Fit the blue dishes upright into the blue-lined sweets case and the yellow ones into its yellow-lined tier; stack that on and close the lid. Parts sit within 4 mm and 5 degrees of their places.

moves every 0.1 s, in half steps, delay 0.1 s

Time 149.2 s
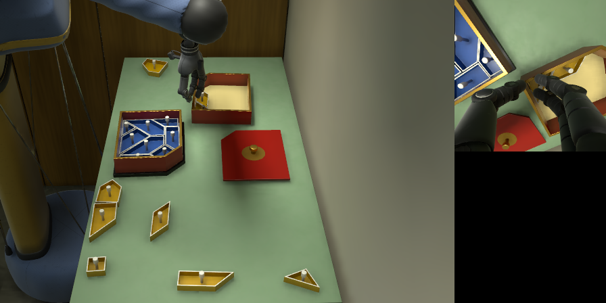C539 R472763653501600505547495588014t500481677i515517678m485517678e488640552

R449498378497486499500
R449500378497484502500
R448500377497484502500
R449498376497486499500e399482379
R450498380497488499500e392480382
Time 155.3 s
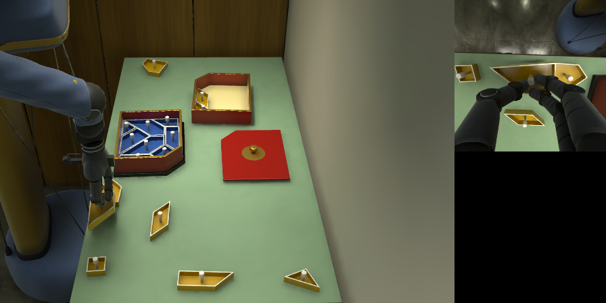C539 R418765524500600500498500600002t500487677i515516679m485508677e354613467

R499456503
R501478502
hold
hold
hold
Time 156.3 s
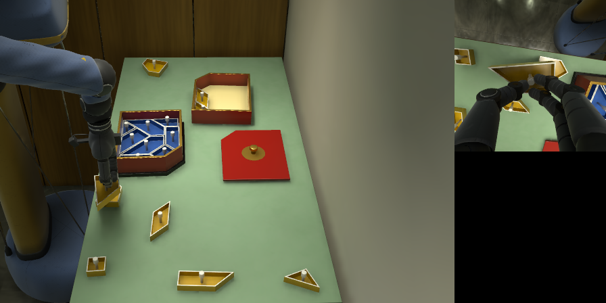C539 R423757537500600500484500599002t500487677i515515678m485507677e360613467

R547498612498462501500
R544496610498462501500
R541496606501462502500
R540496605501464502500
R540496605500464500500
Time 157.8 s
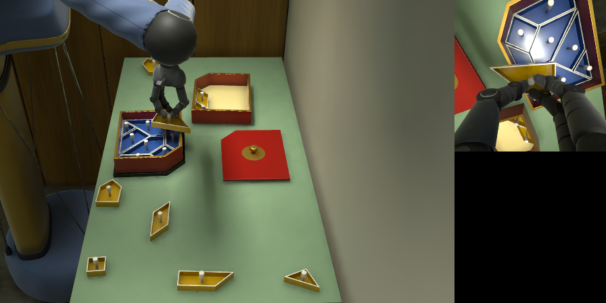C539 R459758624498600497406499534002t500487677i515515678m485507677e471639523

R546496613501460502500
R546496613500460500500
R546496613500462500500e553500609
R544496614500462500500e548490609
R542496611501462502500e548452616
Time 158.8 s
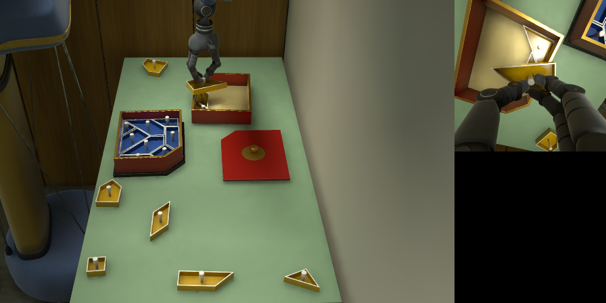C539 R484758684497600496408495462002t500487677i515515678m485507677e499628588

R544496610503462501500e506498603
R531502582502472499500e502498574
R518506550502484499500
R505506518502494499500
R500498504
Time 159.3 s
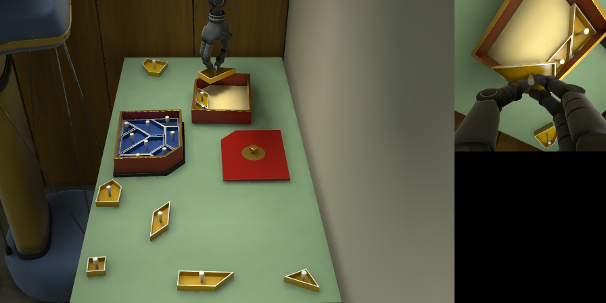C539 R493759706496600495420494440002t500487677i515515678m485507677e501628612

hold
hold
hold
hold
R497498502
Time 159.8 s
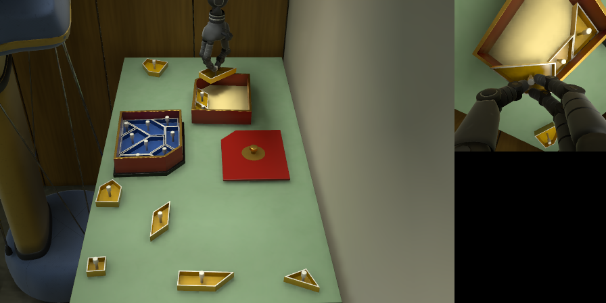C539 R493759706497600496420495440002t500487677i515515678m485507677e501628612

hold
hold
hold
R493506500502500496500
R490518499504500495500
R491534501504500495500
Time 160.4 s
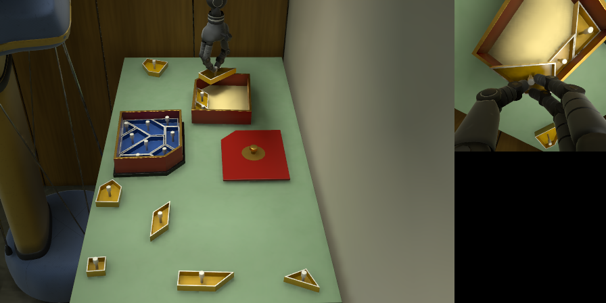C539 R492761706498600497420497440002t500487677i515515678m485507677e501629611

R496544505
R497544507
R496536505
R497528502
R496526500
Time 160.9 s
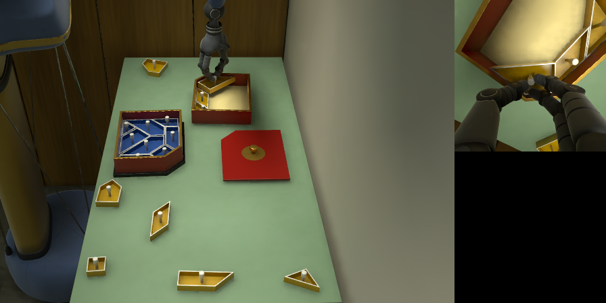C539 R492772707500600498420499440002t500487677i515515678m485507677e500636612

R496518500
R495510503
R495504503
R497502502
hold
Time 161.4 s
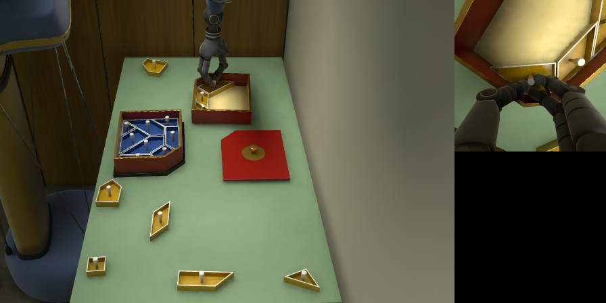C539 R491776707500600498420499440002t500487677i515515678m485507677e499640613

hold
Rt500502500i500496499
Rt500501500i500499500
Rt500499500i500501500m500501500
Rt500498500i500502500m500503500
Rt500496500i500503500m500504500
Rt500495500i500504500m500505500
Rm500506500
Ri500499499m500505500
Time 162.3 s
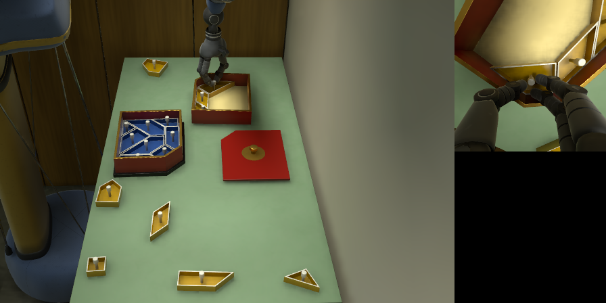C539 R491776707500600498420499440011t500482677i515519679m485512677e499640613

hold
Ri500498500
Rm500502500
hold
Rm500501501
Rm500501501
R498490501
R497476499
R498448497e504464495
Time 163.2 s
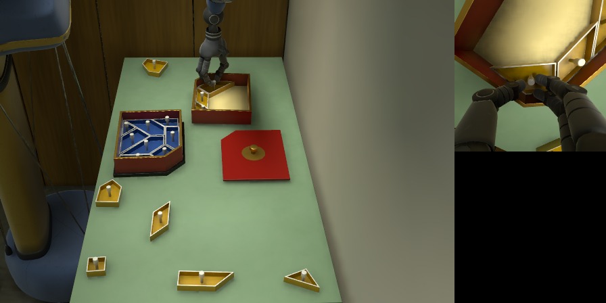C539 R491776707500600498420499440014t500481677i515518678m485517678e499640613

R502426485500504500500
R517440444500512500500i500499500
R528470399498518501500
R537490375498522501500
R539498371500522500500t500501500e486488377
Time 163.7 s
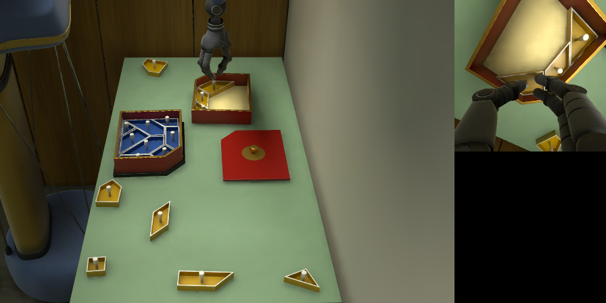C539 R495763695500600498416499446014t500481677i515517678m485517678e500630599

R539500371500524500500t500501499
R538496374500524500500
R537496375499522498500
R537498375499522498500e465494392
R538498374500524500500e459490391
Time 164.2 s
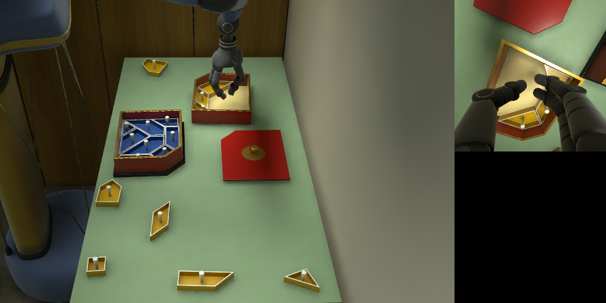C539 R506763660500600499406500465013t500482676i515517678m485517678e494628566

R538496374500524500500e456492398
R536498370498524501500e453498404
R537498372499522498500e451494408
R539498371499522498500
R537498375500524500500
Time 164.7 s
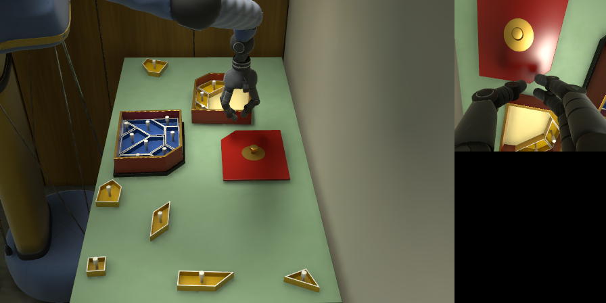C539 R517763625500600499401500486013t500482676i515517678m485517678e482625538

R539494375500524500500
R538498374499522498500e451498434
R538498374499522498500e454496442
R537496372499524498500e458496449
R537496372499524498500
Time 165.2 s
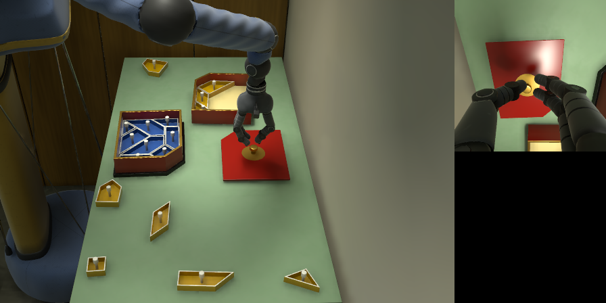C539 R528763591500600499400500507013t500482676i515517678m485517678e468624518

R537498372499524498500
R538498374499522498500
R538498374499522498500e474504474
R538496374499524498500e481500481
R538494374499524498500e487500487
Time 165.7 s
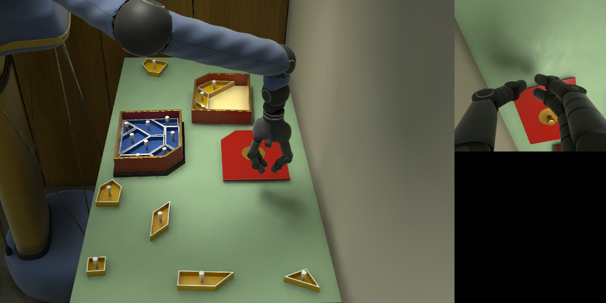C539 R539764556500600500404500529013t500482676i515517678m485517678e458624507

R536496373499524498500
R537496372499524498500
R539496371499522498500
R540496373497522499500
R538498374497524499500e524516527
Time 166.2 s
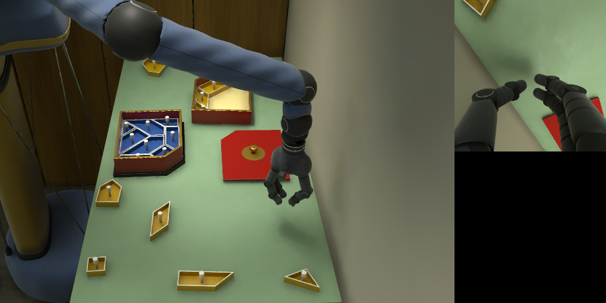C539 R550763521500600501413500549013t500482676i515517678m485517678e454625504

R538498374499524498500
R538494374499522498500
R535496380497522499500e556540566
R529496401496518498500e557542568
R521494432496512498500e551546565
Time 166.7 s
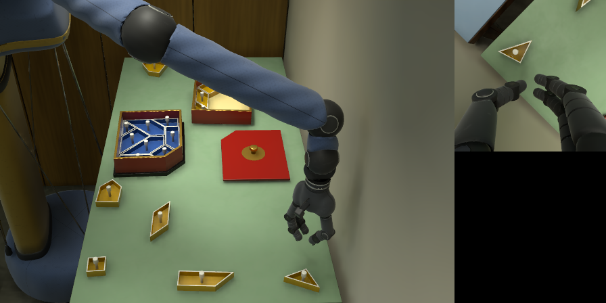C539 R561764487499600501425499566013t500482676i515517678m485517678e463631512

R508494464
R501496494497502499500
R495496503
hold
hold
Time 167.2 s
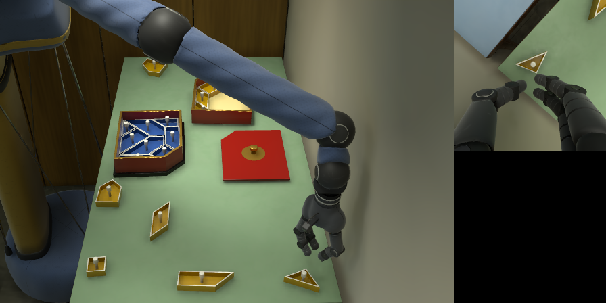C539 R564763477500600500429500571013t500482676i515517678m485517678e468635519

hold
R486506497
R475516490
R470536486
R473550487
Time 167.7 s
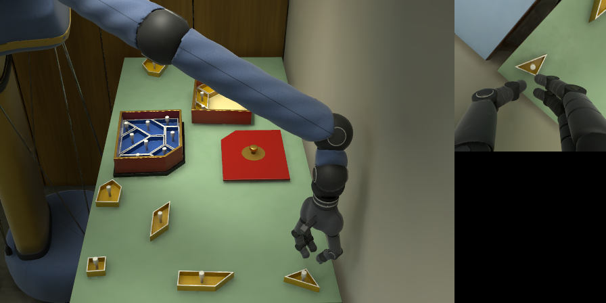C539 R563766476500600500429500571013t500482676i515517678m485517678e467635518

R481554493
R490546499
R494530506
R493514504
hold
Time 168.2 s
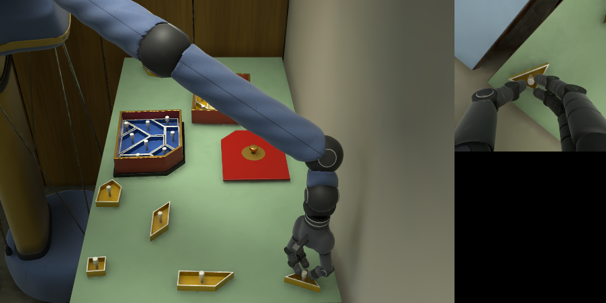C539 R560779474499600500429500571013t500482676i515517678m485517678e468645521

hold
hold
hold
Rt500504500i500495500m500496500
Ri500494500m500495500
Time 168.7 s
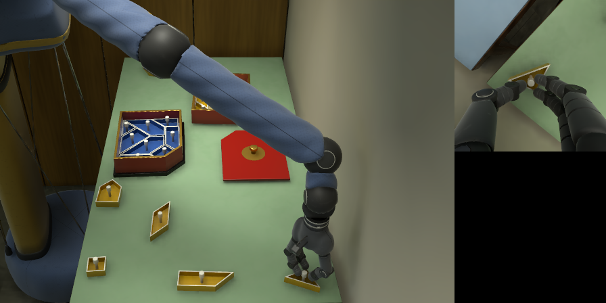C539 R560779474500600500429500571013t500482676i515517678m485517678e467645520

Rt500504501i500494500m500495500
Rt500499500i500499499m500495500
Rm500495500
Rt500502499i500497499m500499500
Rt500506499i500495499m500499499
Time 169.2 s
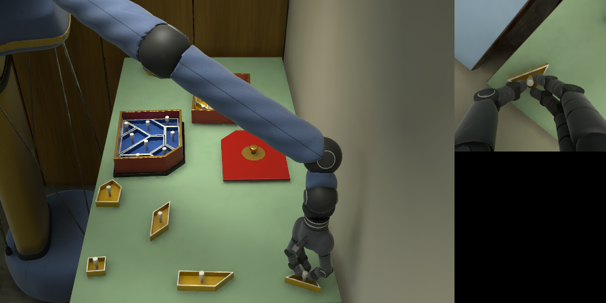C539 R559779474500600500429500571006t500483677i515514678m485509678e467645520

hold
Ri500495498
Rt500504498i500494498
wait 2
R493492504
R493486504
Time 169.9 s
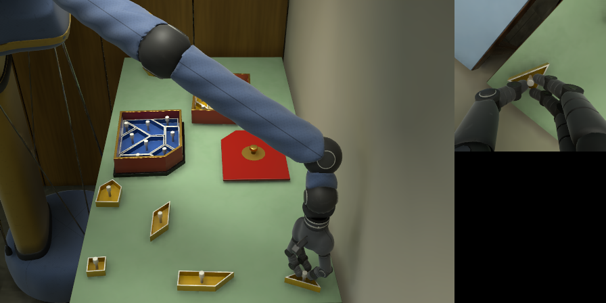C539 R560779474500600500429500571004t500485677i515514679m485509677e467645520

R494462502
R494438502
R492422503
R492422505
R495436503
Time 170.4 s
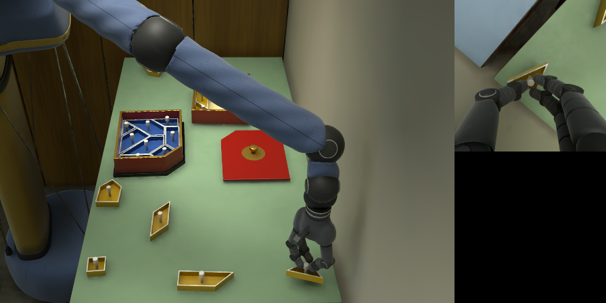C539 R559769474500600499429501571004t500485676i515514679m485509677e464636514

R498456504
R497478502
R495490503
hold
R494494502
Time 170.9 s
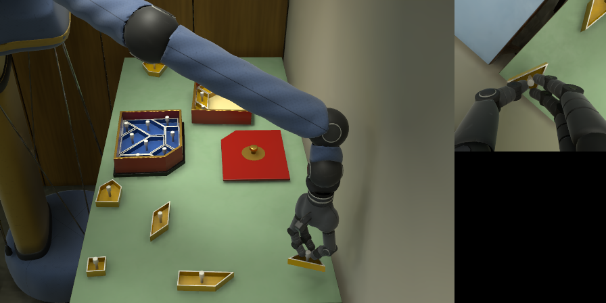C539 R559760474500600500429500571004t500486676i515514679m485509677e462631512

R492494505
R488494526
R482496554500498500500
R476496589500496500500e478484481
R469496612500494500500e477480479
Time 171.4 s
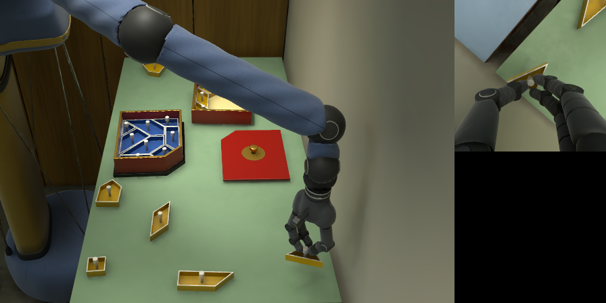C539 R558760479500600500429500570004t500486676i515514679m485509677e459629508

R467494623501494502500
R466494626503494501500
R469496626503494501500
R468498625
R468498625502496503500e515504512
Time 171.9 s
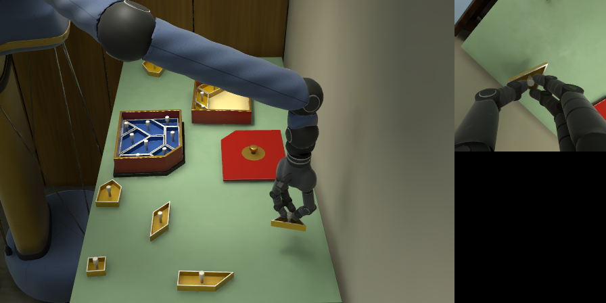C539 R550759511500600499425501566004t500486676i515514679m485509677e451624501

R466496626502494503500e517500515
R469496626504492502500e521502518
R468496625503494501500e525502520
R467496623501496502500
R468496625501494502500
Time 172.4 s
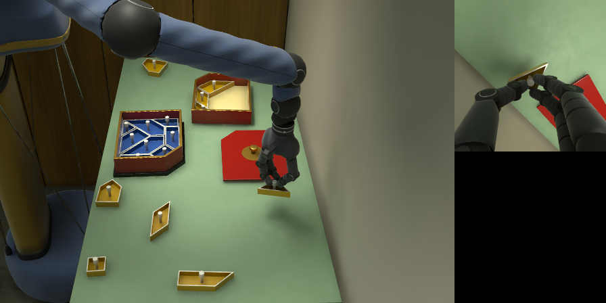C539 R542760543499600500422499563004t500486676i515514679m485509677e454623503

R468498625502494503500
R468498625502494503500e539508539
R468496625503494501500e540502541
R468494625503494501500
R465496624501494502500
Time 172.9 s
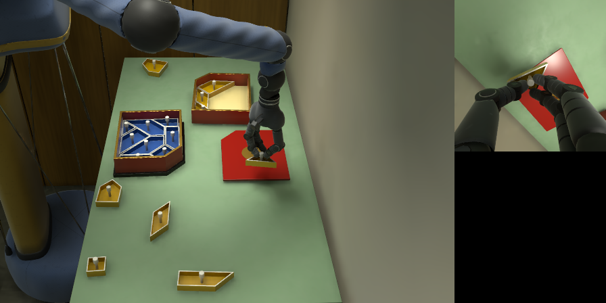C539 R534760576498600500419498559004t500486676i515514679m485509677e463624512

R467498623501494502500
R468496622501496502500e548508560
R470496624501496502500e548508564
R468496625501494502500e549510570
R467498623501494502500e546514573
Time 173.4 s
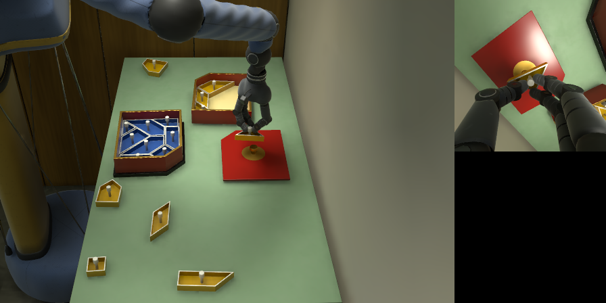C539 R525760609497600501416497555004t500486676i515514679m485509677e475626527

R467496623503494501500e544510574
R468496625502494499500
R467498623500494500500
R471494618501494502500
R474496597
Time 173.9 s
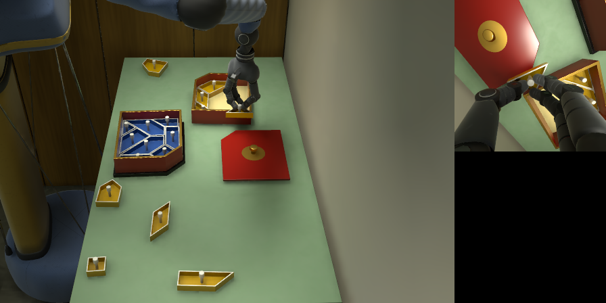C539 R517760642497600501413497550004t500486676i515514679m485509677e488629549

R480498569e521508555
R488498536502498499500
hold
hold
hold
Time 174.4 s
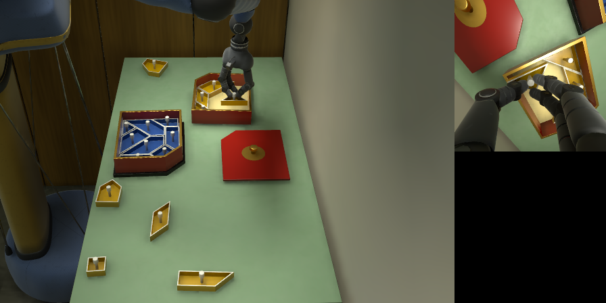C539 R513760658496600502412496548004t500486676i515514679m485509677e492630561

hold
hold
R499508503497500499500
R502524503
R506540501499500498500
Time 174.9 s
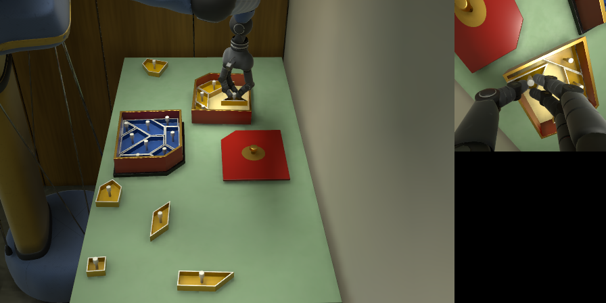C539 R513761658496600501412496548004t500486676i515514679m485509677e492631561

R506548498
R502544499
R498534501
R497526502
R497524502
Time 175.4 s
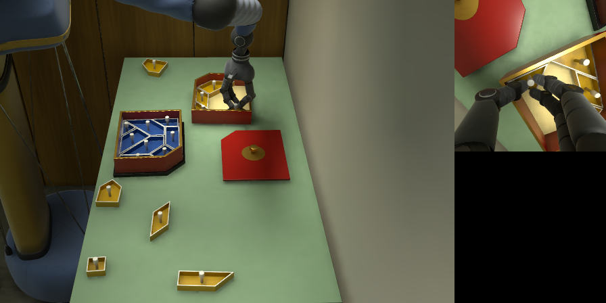C539 R515772658497600501412497548004t500486676i515514679m485509677e492638564

R498514504e502506506
R497506502
R498500501
hold
hold
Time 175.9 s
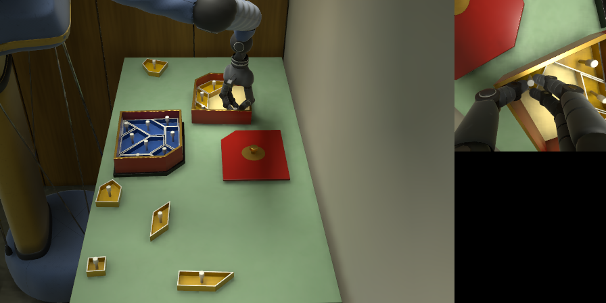C539 R514777658497600501412497548004t500486676i515514679m485509677e493639565

hold
Rt500501500i500497499
Rt500501500i500499500
Rt500499500i500502500m500502500
Rt500497500i500503500m500503500
Rt500496499i500504499m500505500
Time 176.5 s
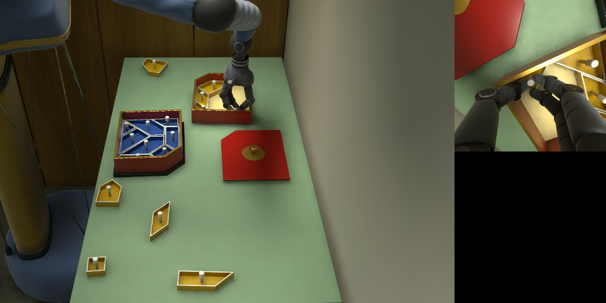C539 R514777658497600501412497548005t500485677i515515679m485509677e493639565

hold
Rt500499500i500501500m500505501
hold
Ri500499499
Ri500499499
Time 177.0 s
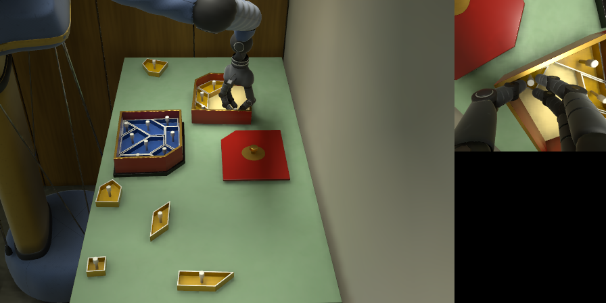C539 R514776658497600501412497548013t500481677i515518679m485516678e493639565

Rm500501500
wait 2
R497486502499500498500
R497472502498500497500
R493458504498494497500
R488454510500486496500
R476472522501470497500
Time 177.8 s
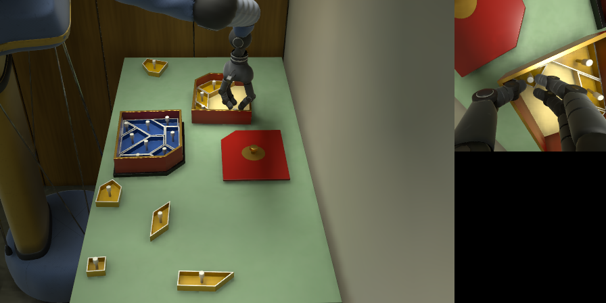C539 R514772658499600500411499546013t500481677i515517678m485517678e493637564

R469500529499458498500
R476526522498468501500
R489538509
R498532497500498500500e498516501
R497518492
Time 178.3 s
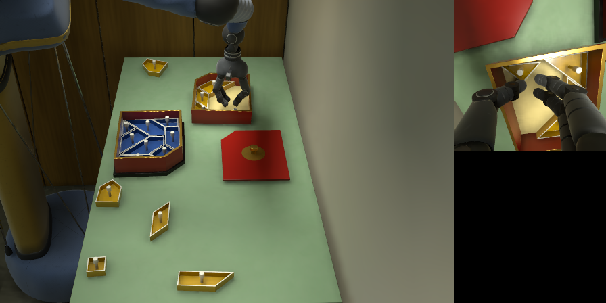C539 R509773663500600500403500524013t500481677i515517678m485517678e494637569

R496506493
R495502496
R497498499
hold
hold
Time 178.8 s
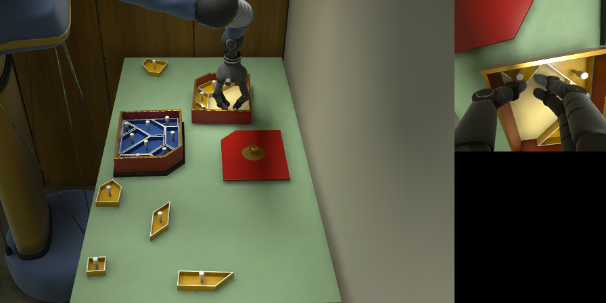C539 R509776661500600500403500524013t500481677i515517678m485517678e494638568

R498494504
R497486507
R499462506
R497438495500504500500
R495434458500518500500
R490448417497536499500e472472416
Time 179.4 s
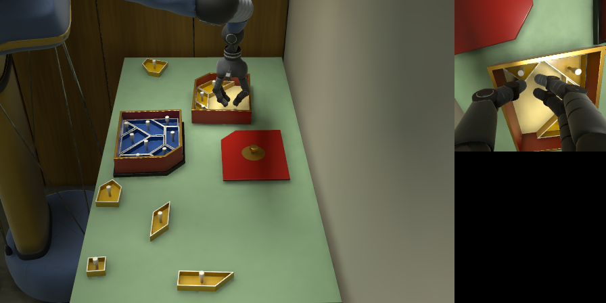C539 R509769661500600500403500525013t500481677i515517678m485517678e494634566

R487472383497548499500e457484392
R486490369498556501500e447494382
R485500365498558501500e439504385
R485500365497558499500e433502386
R485498365497558499500e426496388
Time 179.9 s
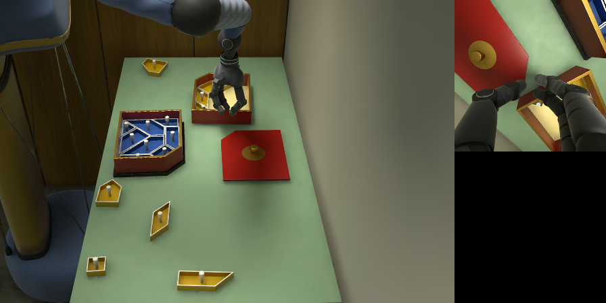C539 R507763631500600499423501564013t500481677i515517678m485517678e482630538

R485498365497558499500e422500396
R486496362497560499500e416498397
R484498363497560499500e412498402
R484500363497558499500e412494409
R486496362496558498500e410492418
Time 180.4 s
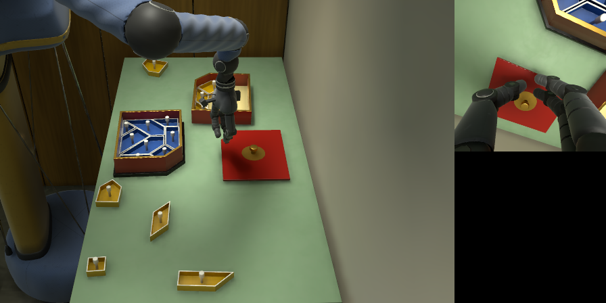C539 R503763594500600498467502595013t500481677i515517678m485517678e460629510

R485498365496558498500e408492423
R485496365498558497500
R485498365498558497500
R487496364498558497500
R485498365498558497500
